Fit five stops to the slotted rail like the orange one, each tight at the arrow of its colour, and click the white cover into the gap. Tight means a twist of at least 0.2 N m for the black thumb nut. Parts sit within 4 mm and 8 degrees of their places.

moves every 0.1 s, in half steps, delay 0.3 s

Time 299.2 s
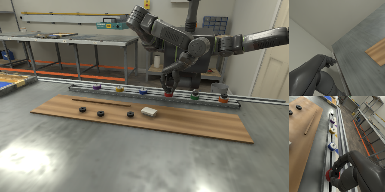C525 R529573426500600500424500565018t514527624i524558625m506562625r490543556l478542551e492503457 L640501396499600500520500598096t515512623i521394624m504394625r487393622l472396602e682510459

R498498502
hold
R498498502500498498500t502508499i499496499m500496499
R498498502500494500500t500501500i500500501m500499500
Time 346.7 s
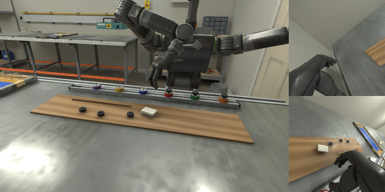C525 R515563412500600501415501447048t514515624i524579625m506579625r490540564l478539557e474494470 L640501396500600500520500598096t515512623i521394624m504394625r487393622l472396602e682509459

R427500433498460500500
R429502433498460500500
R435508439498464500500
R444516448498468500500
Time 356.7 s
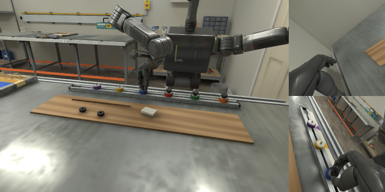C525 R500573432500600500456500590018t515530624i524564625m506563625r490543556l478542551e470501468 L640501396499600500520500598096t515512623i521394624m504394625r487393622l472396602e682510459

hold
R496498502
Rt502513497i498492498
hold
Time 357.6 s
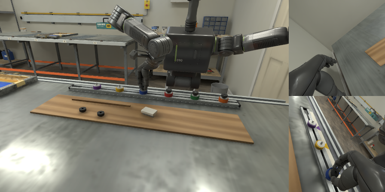C525 R500573432500600500455500589019t514530624i523564625m506563625r490543556l478542551e470501468 L640501396499600500520500598096t515512623i521394624m504394625r487393622l472396602e682510459

R498500502500452500500t500499500i500502500m500503500e508488501
R500500502498416500500t500498500i500503500m500503500
R500498502498396500500t500497500m500503500
R500496504500390500500
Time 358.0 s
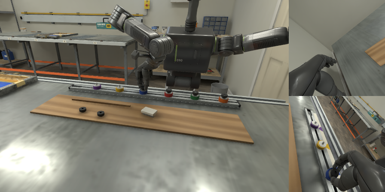C525 R499573432500600500446500584022t514528624i524566625m506565625r490543556l478542551e471500468 L640502396500600500520500598096t515512623i521394624m504394625r487393622l472396602e682510459

R498496504500390500500r500500501l500500501e476482530
R498498502500390500500i500501500m500501500r500499502l500498504
R498498502500390500500r500498506l500499503
R498498502500392500500t501499500r500499504l500499504e444500554
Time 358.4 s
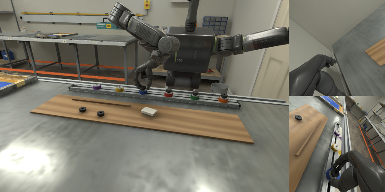C525 R500573432500600500404500527028t514525625i524568625m506568625r490543556l478542551e468497473 L640501396499600500520500598096t515512623i521394624m504394625r487393622l472396602e682510459

R498498502498392500500
R498498504498390500500r500498503l501498504
R498500504500390500500r500498504
R496498502500392500500l501499503e425544594
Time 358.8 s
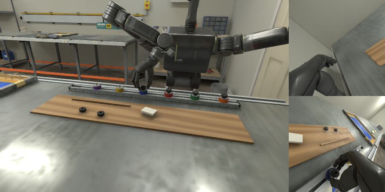C525 R500573432500600501413500451029t515525624i524569626m506569625r490541561l478541555e456497484 L640501396499600500520500598096t515512623i521394624m504394625r487393622l472396602e682509459

R496498502500394498500m500501500r500500502
R498498502500400498500r500501501
R496498500498408498500r500501501l500500501e465540563
R496498500498416498500
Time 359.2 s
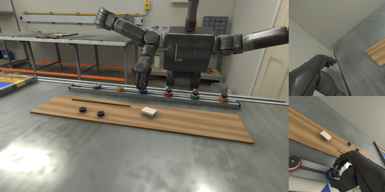C525 R500573433499600501471501404030t515524624i524569626m506569625r490539565l479539559e441505502 L640502396499600500520500598096t515512623i521394624m504394625r487393622l472396602e682510459

R498496500500426498500
R498498500500452498500
hold
hold
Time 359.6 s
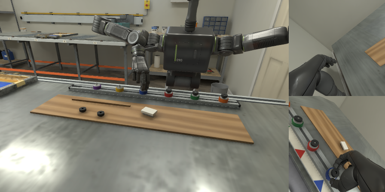C525 R499573433499600500534500406030t515524624i524569626m506570625r490540566l478539560e436512511 L640501396500600500520500598096t515512623i521394624m504394625r487393622l472396602e682510459

hold
hold
hold
R498498502500504500500t500505500i500495500m500496500
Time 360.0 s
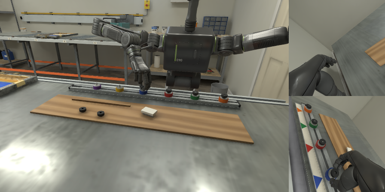C525 R499573432500600500548500412030t515524624i524569626m506570625r490540566l478539560e435513512 L640501396500600500520500598096t515512623i521394624m504394625r487393622l472396602e682510459

R498498502500508500500
R500498502500510500500t500505500i500494500m500496500
R500498502500510500500t500505500i500494500m500496500
R500498502500514500500t500500499i500499500m500496501
R500500502500522500500m500496500e501504492
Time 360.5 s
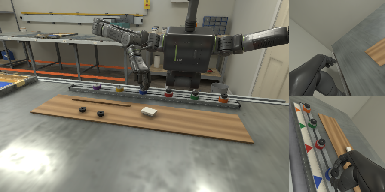C525 R499573432500600500544500410023t515528625i524565626m506567625r490540566l478539560e435513512 L640501396500600500520500598096t515512623i521394624m504394625r487393622l472396602e682510459

R500500502500544502500t500504499i499496499m500500499e501512482
R500500502500568502500t501511498i499493498m500498498r500500499l501500499e503520464
R500498502500588500500t502516497i499491498m500496498r500500497l501500497e517510440
R500498500500600500500t502516496i499491498m500493498
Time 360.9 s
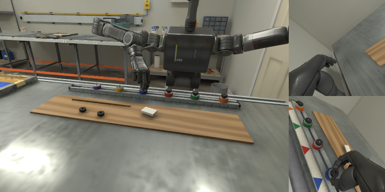C525 R499573432500600500532500405022t515527624i524564626m506563626r490540566l478539560e436514510 L640501396500600500520500598096t515512623i521394624m504394625r487393622l472396602e682510459

R500498500500606500500m500492497r500500497
R502498500500608500500r500500497l501501497e561458403
R500500502500608500500t503515496i498492497e575452406
R500498502500608502500t504515496r500500497
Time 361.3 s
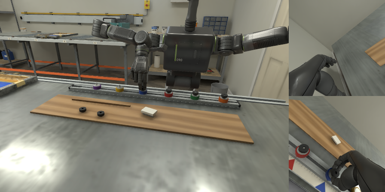C525 R499573432500600501471501404018t514530624i524562626m506565625r490540563l479539557e441512496 L640501396500600500520500598096t515512623i521394624m504394625r487393622l472396602e682509459

R500498502500608502500r500501497l500500498e581456426
R500498502502610500500e581458438
R498498502502610500500r500501497l500500498e577458452
R498498502502610500500
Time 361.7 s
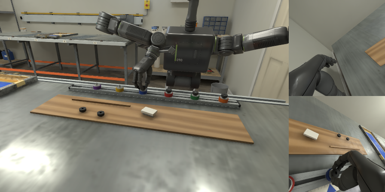C525 R499573432500600500413500450018t514530624i524562626m506564625r490540560l479540554e456504479 L640501396500600500520500598096t515512623i521394624m504394625r487393622l472396602e682509459

R500498502500608500500e548492466
R498500502500608500500r500501499l500501499
R498498502500608500500e522510478
R498498502500606500500
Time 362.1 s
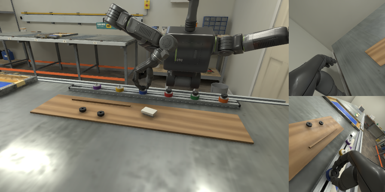C525 R499573432500600500403500525018t515530624i524562626m506564625r490541557l479540552e468499471 L640501396499600500520500598096t515512623i521394624m504394625r487393622l472396602e682509459

R500498502500584500500r499501499l500501499
R498498502500544500500
Rt503513497i499493498m499494498
R498498502500502498500t503511497i499494498m500495498r500501500
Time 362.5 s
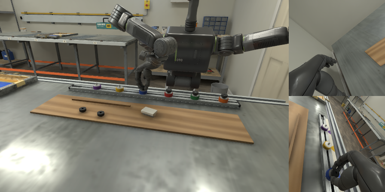C525 R499573432499600500446500584018t515530624i524562626m506564625r490542557l478541551e470502468 L640502396499600500520500598096t515512623i521394624m504394625r487393622l472396602e682510459

hold
R498498502
Rt502508498i499496499m500496499
R498498502498496500500t500503500i500499500m500499500
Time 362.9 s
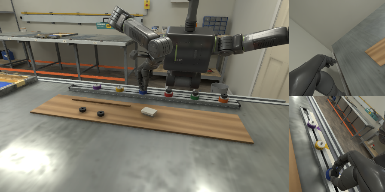C525 R499573432500600500456500590018t515529625i524562626m506564625r490543556l478542551e469502468 L640501396499600500520500598096t515512623i521394624m504394625r487393622l472396602e682509459

R498498502498492500500t500499500i500501500m500501500
R500498502500490500500t500499500i500501500m500501500
R500498502500482500500t500498500i500502500m500502500
R498498502500450500500t500498500i500502500m500503500
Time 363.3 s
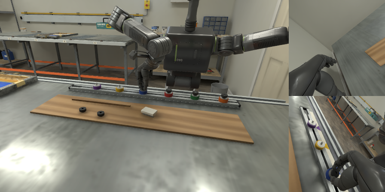C525 R499573432500600500455500589020t515528625i524563626m507564625r490543556l478542551e469502468 L640501396499600500520500598096t515512623i521394624m504394625r487393622l472396602e682509459

R498498502500416500500t500496500i500506500m500505500r500499501l500499501e504484506
R498498504500394500500m500503500r500500503
R500498504500390500500i499504500r500499504l500499504
R498498502500390500500r500497505l501499503e478484528
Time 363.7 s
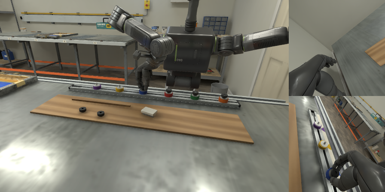C525 R499573432500600500434500575025t515526625i524565626m507567625r490543556l478542551e470501469 L640502396499600500520500598096t515512623i521394624m504394625r487393622l472396602e682509459

R498498500498390500500r500498506l501499506
R498498502500392500500
R500498504500392500500t500501500r500501503l500499504e440500557
R500498504500390500500r500500502l500500502
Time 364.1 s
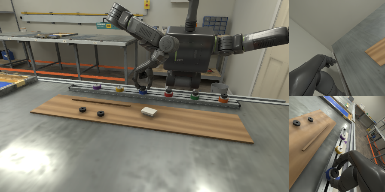C525 R499573432500600500400500507031t515524625i524570626m507570625r490541561l478540554e465497475 L640502396499600500520500598096t515512623i521394624m504394625r487393622l472396602e682510459

R498498502498390500500
R498498502500392500500e422534586
R498498502500392500500
R498498502500394498500
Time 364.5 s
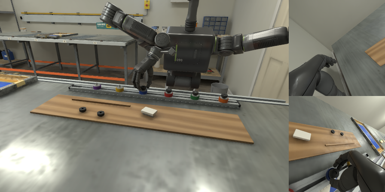C525 R500573432500600501424500435030t515524625i523570626m507570625r490541565l478539559e452499488 L640501396499600500520500598096t515512623i521394624m504394625r487393622l472396602e682509459

R496500502500398498500e446550584
R496498502500406498500
R498498502498414498500
R498496500498426498500
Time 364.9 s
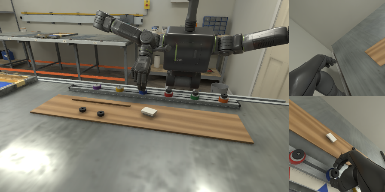C525 R500573433499600501489501401030t515524625i523570626m507570625r490540566l478539559e439509505 L640501396499600500520500598096t515512623i521394624m504394625r487393622l472396602e682510459

R498498500500454498500e493510513
R498498500500480498500
hold
hold
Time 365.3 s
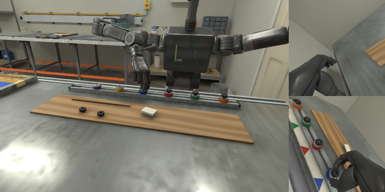C525 R499573433499600500544500410030t515524625i523570626m507570625r490540566l478539559e435514511 L640501396500600500520500598096t515512623i521394624m504394625r487393622l472396602e682510459

hold
R498498500500506500500t500506500i500493500m500495500
R498498500500508500500
R500498502500510500500t500506500i500493500m500495500
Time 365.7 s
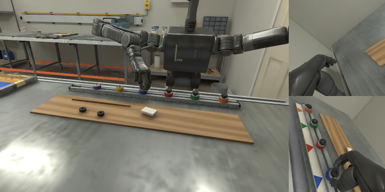C525 R499573432500600500548500412030t515524625i523570626m507570625r490540566l478539559e435514512 L640501396500600500520500598096t515512623i521394624m504394625r487393622l472396602e682510459

R500498502500510500500t500501500i500498500m500495500
R500498502500514500500t500502499i500497499m500499500
R500500504500522500500t501508498i499494499m499498499
R500500504500546500500t502514496i499493498m499496498r500500497l501500498e503506484
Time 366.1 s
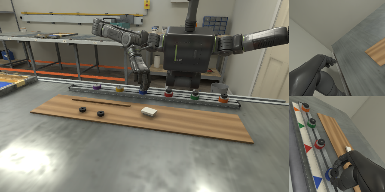C525 R499573432500600500543500410021t515528625i524565626m507565626r490540566l478539559e435513511 L640501396500600500520500598096t515512623i521394624m504394625r487393622l472396602e682510459

R500498502500568500500e505516465
R500498500500586500500i499492498m500495498r500500497l501500497e516508443
R502498500500600500500t503513497m500494498r500500497
R502498500500606500500t503514496i498491497l501500498
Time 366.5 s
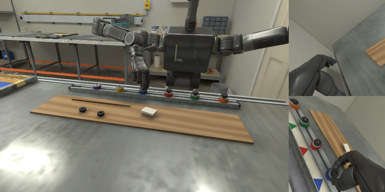C525 R499573433500600500520500402019t514530624i524564626m506564625r490540564l479539558e436514508 L640501396500600500520500598096t515512623i521394624m504394625r487393622l472396602e682509459

R502498500500608502500t503515496i498490497r500500497l500500498e564458399
R500498500500608502500i498491497m500494498r500500497l500500498e577450404
R500498502500610502500l500500498
R500498502502610502500t504515496r500501497l500501498e578468422
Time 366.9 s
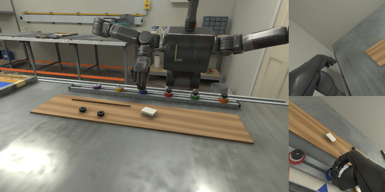C525 R499573432501600500453500412018t514530624i524563626m506563625r490540561l479539555e444510492 L640501396500600500520500598096t515512623i521394624m504394625r487393622l472396602e682510459

R500500502502608500500e581460438
R500498502502606500500e577456454
R498498502500610500500r500501499l500501499
R498498502500610500500e543502465
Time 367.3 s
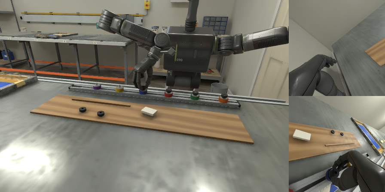C525 R499573432500600500405500468018t513530624i524563626m506563625r490541558l479540553e460502476 L640502396500600500520500598096t515512623i521394624m504394625r487393622l472396602e682509459

R498498502502608500500
R500498502500608498500t505515495r499501499l500501499
R500498502500608498500
R498498502500584500500e498514494
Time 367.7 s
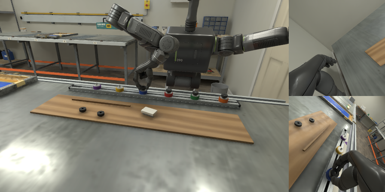C525 R499573432500600500409500542018t514530624i524563626m506563625r490542557l478541552e469500470 L640502396499600500520500598096t515512623i521394624m504394625r487393622l472396602e682510459

R498498502500544500500
Rt503513497m500495498r500501500
Rt503511497i498492497m500496498
Rt502510498i498492498
